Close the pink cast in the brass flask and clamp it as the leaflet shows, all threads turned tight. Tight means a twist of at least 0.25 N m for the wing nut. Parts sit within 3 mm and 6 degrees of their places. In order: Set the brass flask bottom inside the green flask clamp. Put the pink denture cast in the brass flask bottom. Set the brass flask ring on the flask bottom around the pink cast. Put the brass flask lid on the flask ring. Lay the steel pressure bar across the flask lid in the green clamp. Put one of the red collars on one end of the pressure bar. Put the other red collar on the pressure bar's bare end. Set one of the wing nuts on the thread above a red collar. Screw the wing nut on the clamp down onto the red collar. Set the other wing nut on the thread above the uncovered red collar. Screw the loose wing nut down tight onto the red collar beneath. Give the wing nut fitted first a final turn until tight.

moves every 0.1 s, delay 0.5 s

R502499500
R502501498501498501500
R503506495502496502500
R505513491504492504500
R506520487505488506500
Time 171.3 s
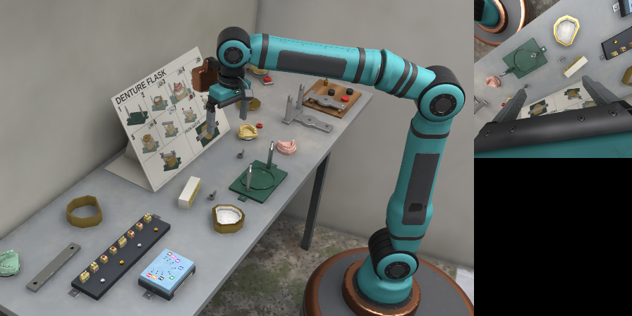C537 R515728592500600500427500431110

R507526484507484508500
R508529481507482509500
R508531480507481510500
R508532479506481511500
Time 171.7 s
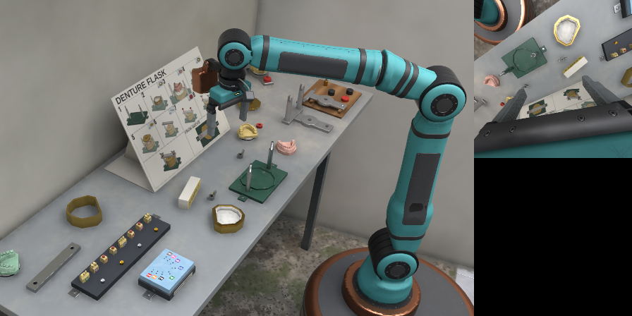C537 R516730591498600502430500428110

R508531479506481512500
R508531478505481512500
R508531478505481512500
R508531478504481512500
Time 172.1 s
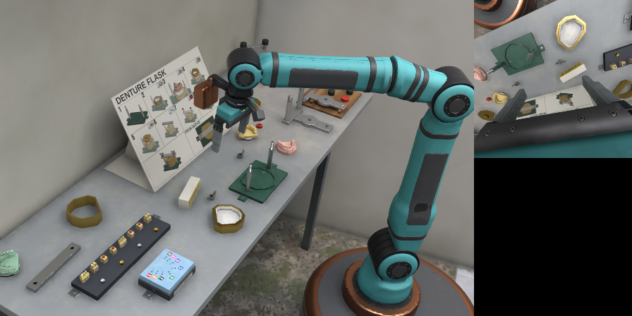C537 R518740585488599508445501416110

R508531477503481513500
R508531477502481513500
R508531476502481513500
R508531476501481513500
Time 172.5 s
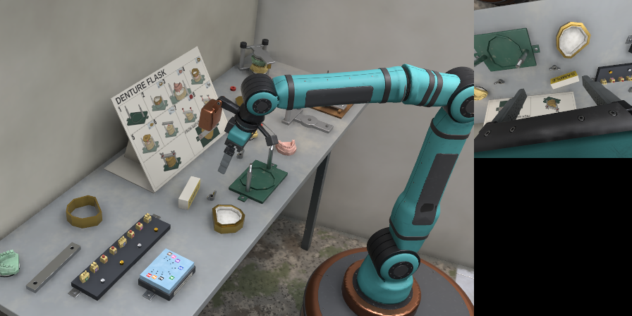C537 R520750578473596510465500406110

R508530476500482512500
R508528478500482512500
R507523481500485510500
R506518485499489508500
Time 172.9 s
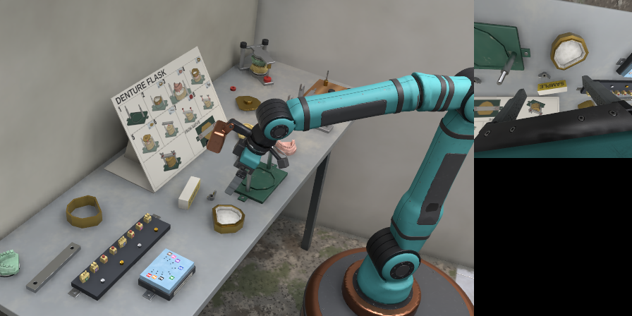C537 R522761571458590506486500401110

R504511490499493505500
R503506494499496503500
hold
hold
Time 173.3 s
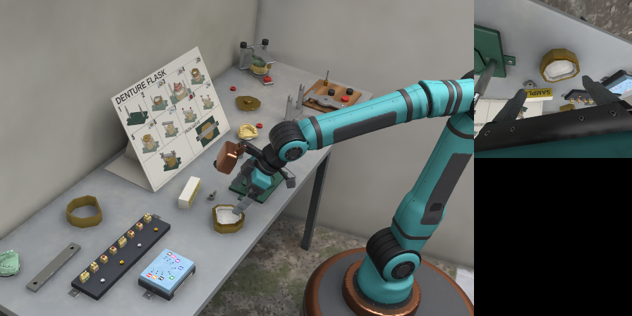C537 R524771563446584497507501400110

R501499499500499500500
hold
hold
hold
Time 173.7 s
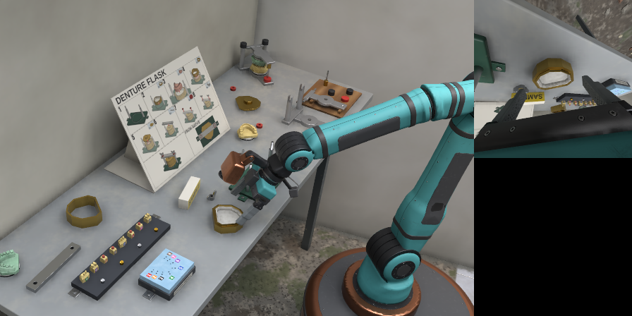C537 R525774561442581493513500401110

hold
hold
R502498500
hold
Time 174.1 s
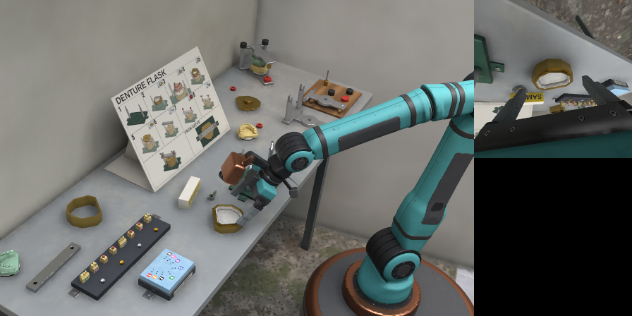C537 R525774560442581492514500401110

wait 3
R499505499
R496511499
R494516499
R494518499
R495517499
R497514499
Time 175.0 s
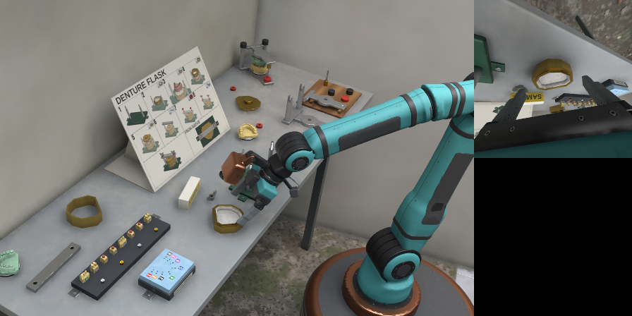C537 R526774560442581492514500401110

R498509500
hold
hold
hold
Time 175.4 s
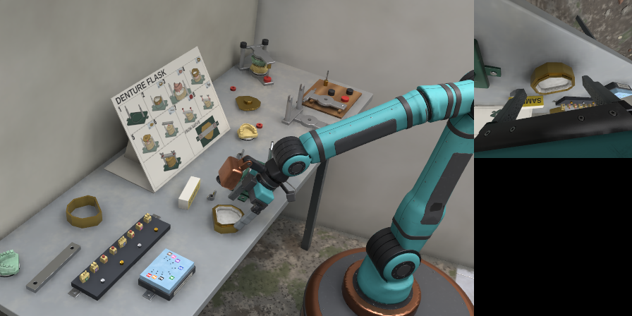C537 R523780560442581492514500401110

R501499499500500500460
R501499499500500500460
R501499499500500500460
R501499500500500500490
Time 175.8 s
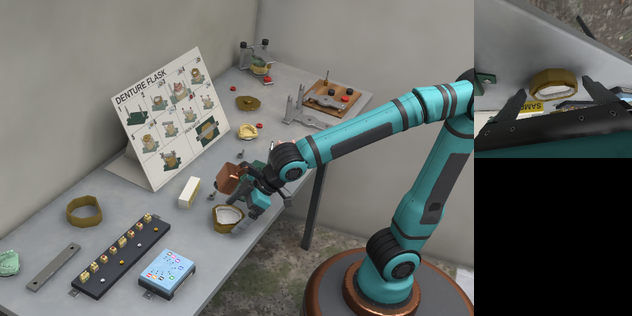C537 R522783560442581492514500401110

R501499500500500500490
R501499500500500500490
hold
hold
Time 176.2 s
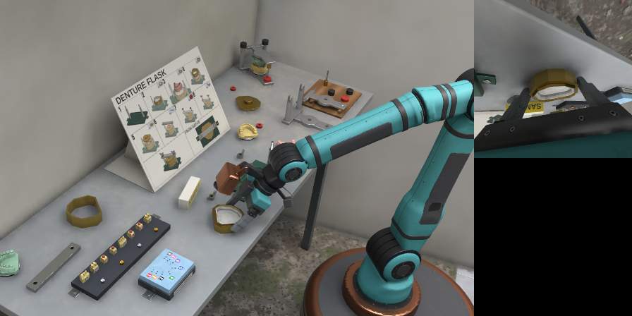C537 R523783560442581492514500401091

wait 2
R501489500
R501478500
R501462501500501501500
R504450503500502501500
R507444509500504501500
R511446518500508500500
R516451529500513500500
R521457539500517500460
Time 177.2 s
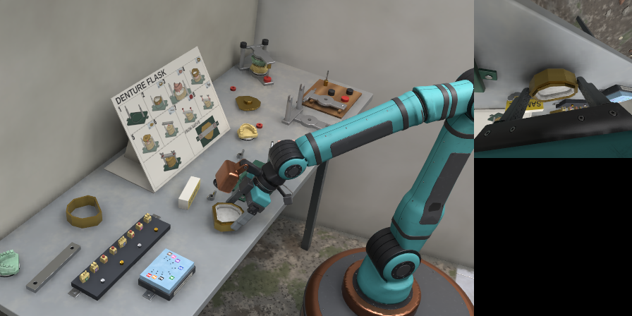C537 R522778560443582492514500401092

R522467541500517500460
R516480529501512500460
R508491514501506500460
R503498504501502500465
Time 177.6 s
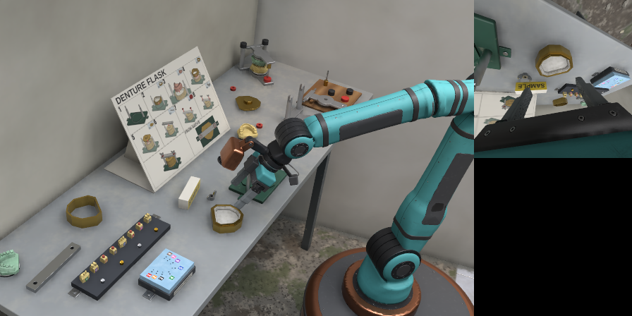C537 R525760565442581496506500400081

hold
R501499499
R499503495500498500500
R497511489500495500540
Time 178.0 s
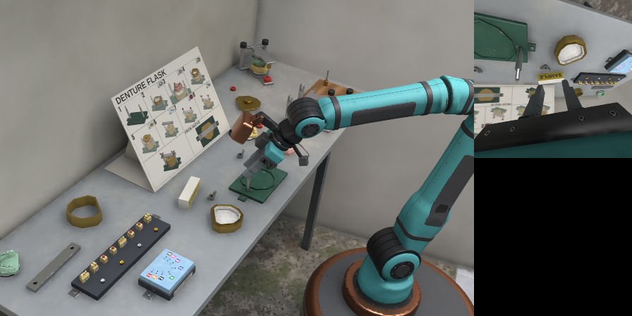C537 R531752576442581505491500400015

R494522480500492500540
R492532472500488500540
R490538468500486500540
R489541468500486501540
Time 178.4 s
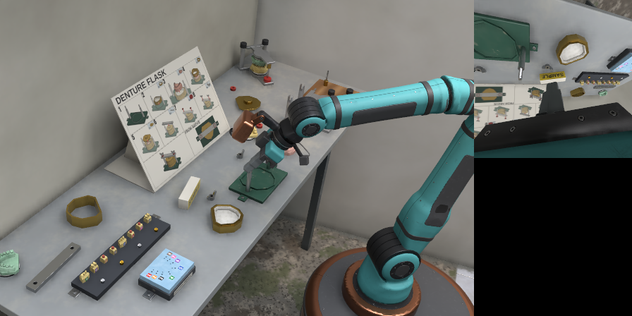C537 R530752576442581505491500400000

R490537474500489501540
R492530482500492500529
R495520489
R497512495
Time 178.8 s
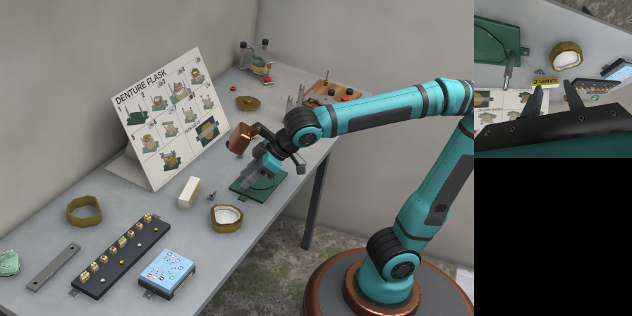C537 R528762568442582499503500400062

R499506498
hold
hold
R501499499
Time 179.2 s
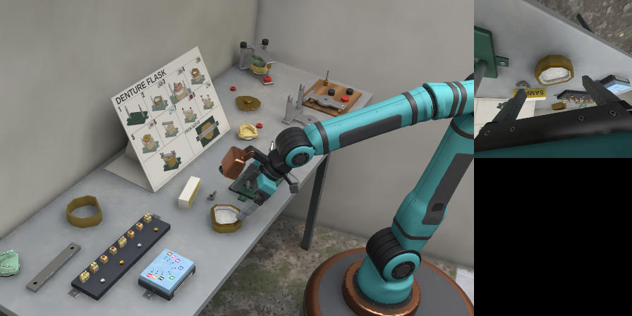C537 R525773561442581493513501401110

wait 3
R499505500
R497511500499499501500
R495516499
R495518499
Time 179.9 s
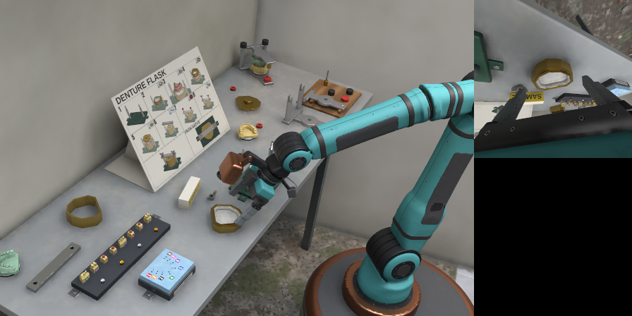C537 R524774560442581493514500401110

R495517499
R496514499
R498509499
hold
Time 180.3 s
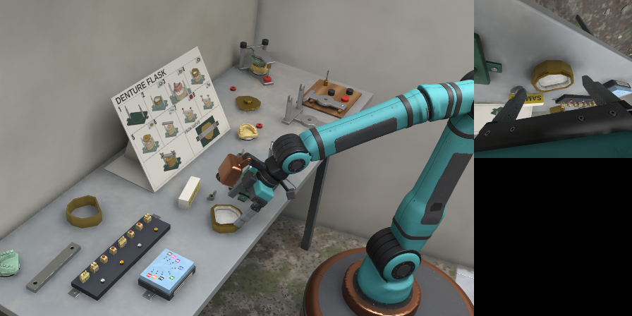C537 R523777560442581492514500401110

hold
hold
R501498500500500500460
R501498500500500500460
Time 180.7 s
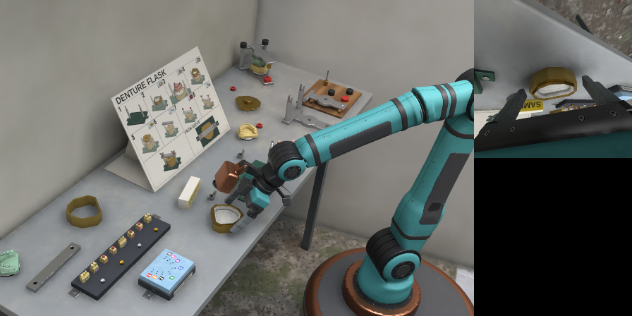C537 R521783560442581491514500401110

R501498500500500500460
R501499500500500500460
R501499500500500500490
R501499500500500500490
R501499500500500500490
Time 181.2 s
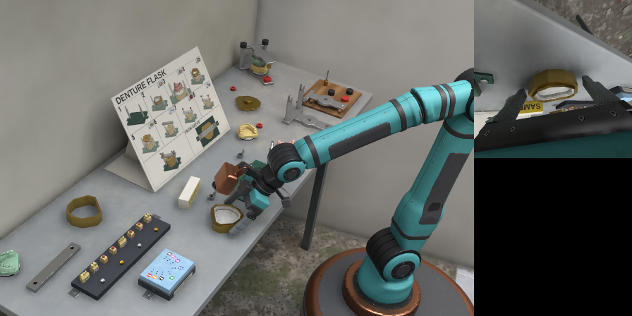C537 R521783560442581491514500401098

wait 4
R501489500
R501478500
R502462501500501501500
R504450503500502501500
R507443510500504501500
R511443518500507501500
R517448530500512501500
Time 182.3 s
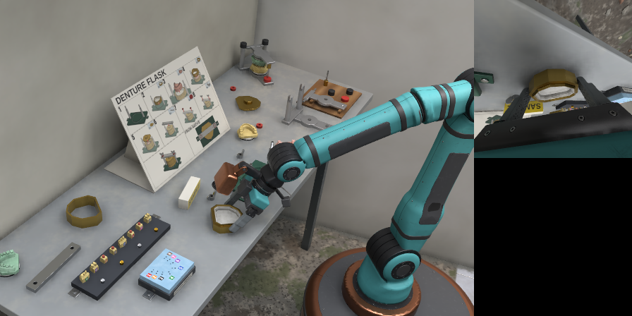C537 R521782560443581491514500401091

R522454539500517501500
R527463548500521501500
R530470552500523501500
R531475555501523500500
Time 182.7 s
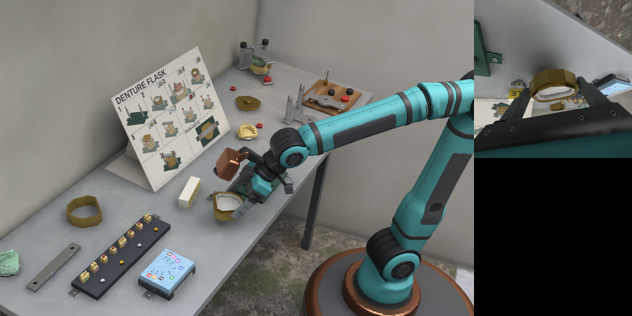C537 R522767562442581493512500401091

R532479555501523500500
R531485555501523500500
R530493552500522501500
R525506543500519501500
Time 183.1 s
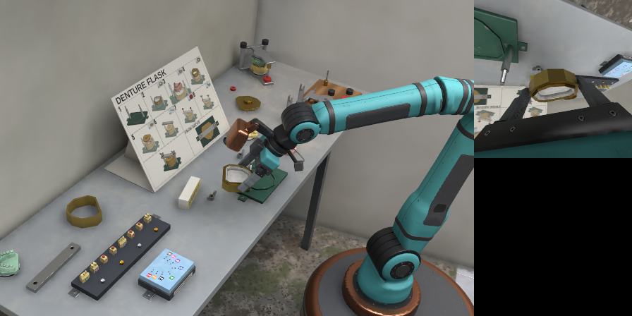C537 R529753575442581504493499400091

R520519533501515500500
R513527521501510500500
R508530512
R504530506
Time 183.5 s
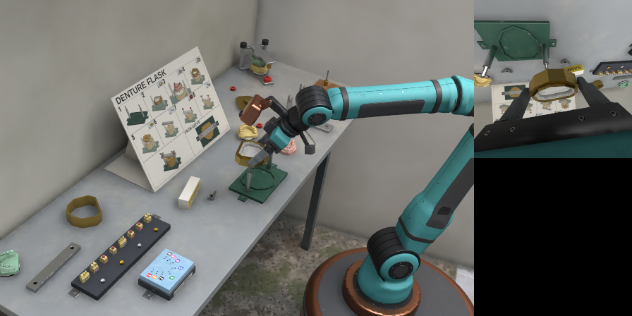C537 R539747593445581519467499406091

R503528502
R502527500
R501526499
R501527499
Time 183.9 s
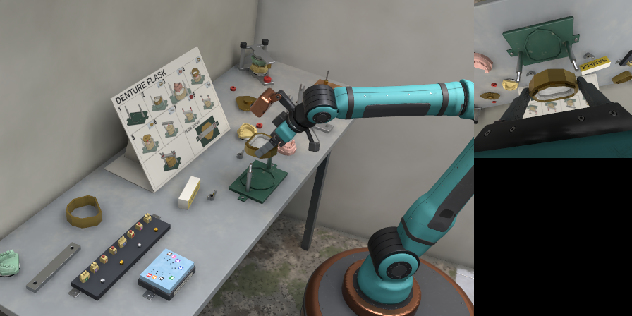C537 R545753604448581527452499412091

R501526499
R501524499
R501519499500501501500
R501513499
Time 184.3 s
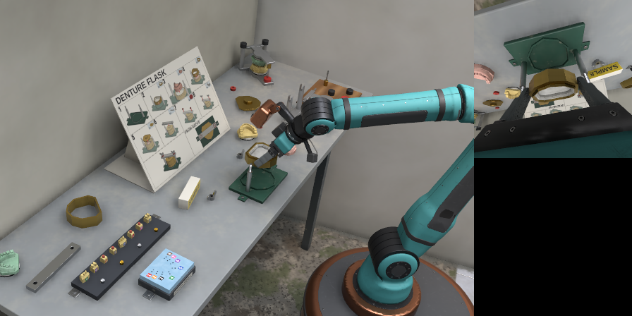C537 R545763605449581528451499413091

R501507499
hold
hold
hold
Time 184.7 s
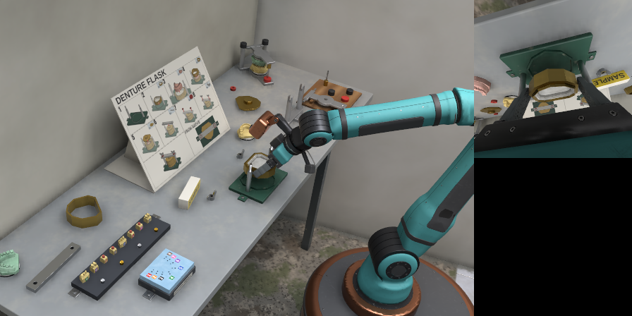C537 R545772605449581528451499413091

hold
hold
R501503499501500500500
R501507499
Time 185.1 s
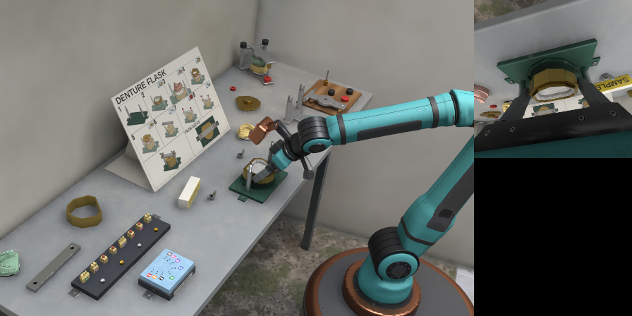C537 R545776605449581528450499413091

R501510499502500501500
R501510500501500501500
R501507500
hold
R501500499
R501499499
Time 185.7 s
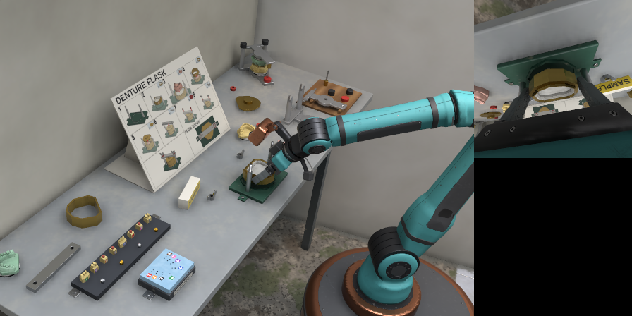C537 R545777605449581529450500413091

hold
hold
R500500499500500500510
R500500499500500500506
